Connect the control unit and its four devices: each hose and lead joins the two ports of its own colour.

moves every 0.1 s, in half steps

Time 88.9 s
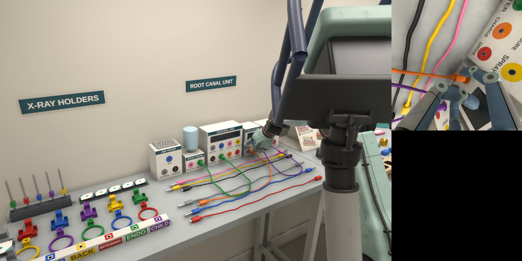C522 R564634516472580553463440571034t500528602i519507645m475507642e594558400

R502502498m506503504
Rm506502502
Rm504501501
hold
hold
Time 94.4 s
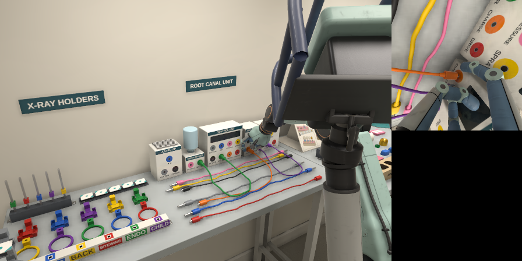C522 R562632520473580553463440571039t500528601i529501645m475503640e593560404

Rt500500501i500507504m498515506
Ri494505502m504514505
Rt500500501i489503498m509513504
Ri485501495m512512504
Rt500500499i493501498m505503500
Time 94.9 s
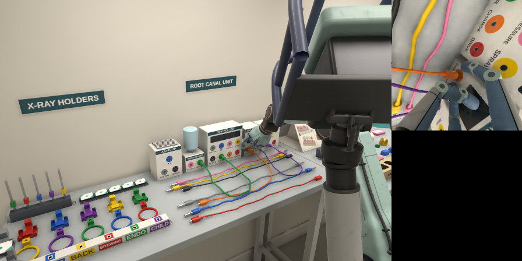C522 R562632520473580553463440571034t500528602i526501646m480502644e593560404

R498504502t500500499i496501499m498503500
R505508495t500500501i505502503m494504501
R511512483502498502500i508502503m492504502
R517514476t500500501i500500501m501501500
R520514471502500502500i497500499
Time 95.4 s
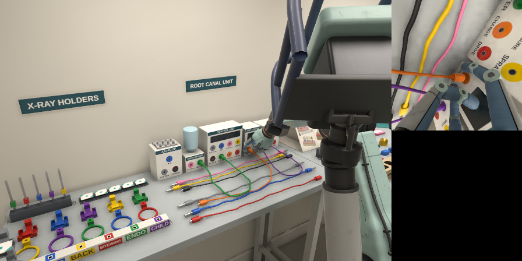C522 R565634516472579554463439570036t500528603i526503647m478506644e594558401

R519514473
R515510482m501500500
R506504490t500500499
hold
Rt500500501
R500500500t500500501
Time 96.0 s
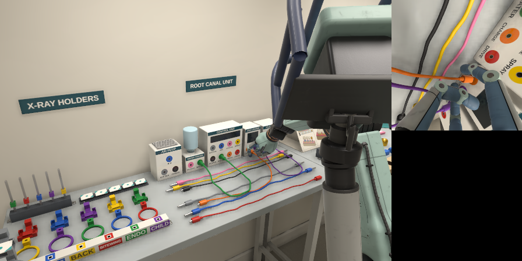C522 R567636513472579554463439570033t500529602i523503646m480506644e595556397

hold
hold
Rt500500499
Ri495503501m505503501
hold
Rt500500501i495503501m505502501
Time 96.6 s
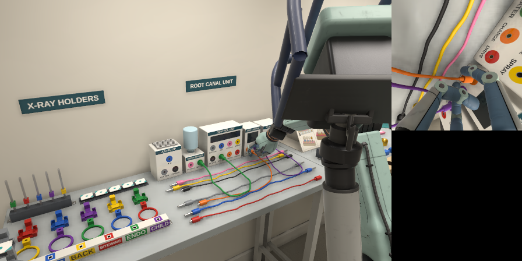C522 R567636513472579554463439570030t500529602i520505647m483509645e595556397

Rt500500501i495503501m503499501
Ri495502500m503498500
Ri495500500m503498500
Rt500500499i495499499m503498500
Ri496498499m503498500
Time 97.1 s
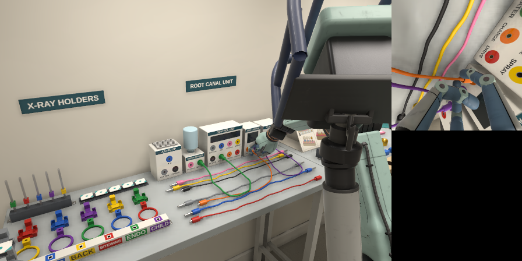C522 R567636513472579554463439570022t500529602i513507647m488507646e595556397

Ri495498499m503498500
Ri495498498m503498500
Ri495498498m503498500
Rt500499499i495497498
Rm503499500
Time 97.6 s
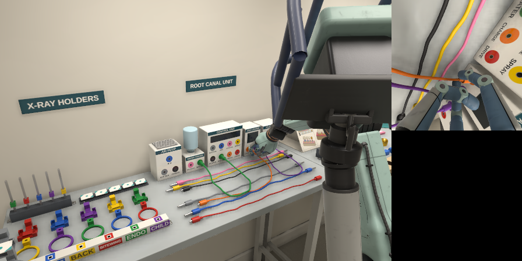C522 R567636513472579554463439570018t500528601i510505647m490505647e595556397

Rm504499499
R498494498t500500499m505500499
R495490497500498502500m507499498
R496492499m508499497
hold
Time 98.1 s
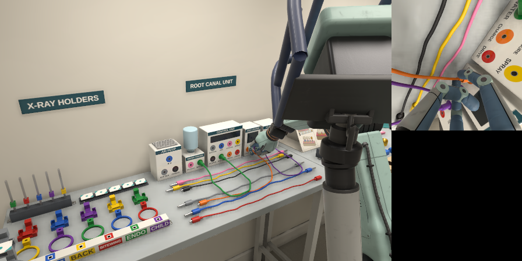C522 R567635513471579554463438570016t500528600i511504647m492504647e595556397

R497498505
R495498507
R494500510
R494502510t500499499m505500497
Rm505502498
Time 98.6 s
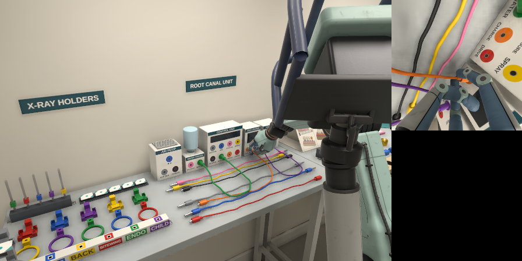C522 R566634514471579554463438569015t500528600i511500646m493500645e594556398

Ri495504499m504504499
R499500504m504504500
Rt500501501
R497502505502500498500
R494502510507502486500
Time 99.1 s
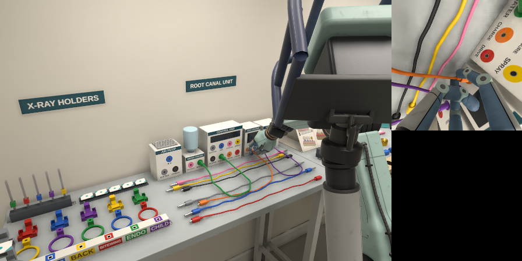C522 R566634514472579555462439569015t500528600i511500646m492499645e594556398

R491500516512502479500
R490498521503500495500
R489498523492500518500
R489498525486500530500t500499500m503509502
R488498527488500527500m504510502
